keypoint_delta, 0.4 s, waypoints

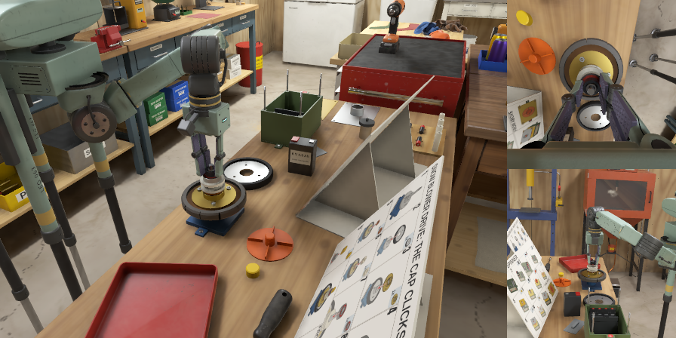R -103 424 700, -1 100 0, -90 -1 45, 26. Base. Camera 570, -1 53 85, 100 2 0

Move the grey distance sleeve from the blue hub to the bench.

R500465500478500511523501489 B500500500
